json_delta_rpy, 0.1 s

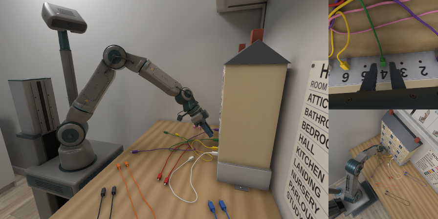R 651 247 941, 60 1 -80, -1 100 1, 23. Base. Camera 680 -521 1268, -31 91 -26, 95 32 -2

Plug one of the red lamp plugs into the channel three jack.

{"arm": {"position": {"x": -24.4, "y": -2.8, "z": 9.2}, "rotation": {"roll": -0.1, "pitch": 0.4, "yaw": -1.0}}}
